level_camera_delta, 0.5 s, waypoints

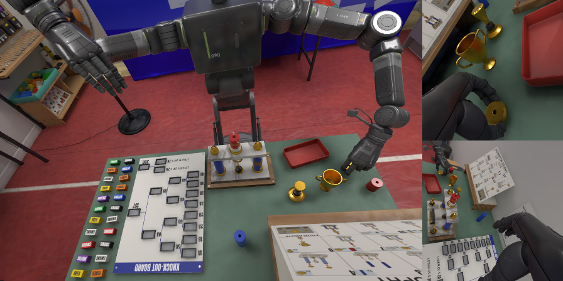R -318 270 431, 0 100 0, 76 0 -64, 96, tips 15 -12 123, 21 106 124, 4 106 125, -13 107 122, -28 104 102. L 402 766 371, 0 100 -1, 70 0 71, 35, tips 15 -20 124, 24 -69 125, 6 -70 125, -11 -43 56, -22 -42 51. Base. Camera 1641, -15 80 59, 98 18 0

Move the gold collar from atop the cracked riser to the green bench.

R500500500500500500500 L500500500500500500509t500506500i500494500m500495500r500500500l501501501 B500500500
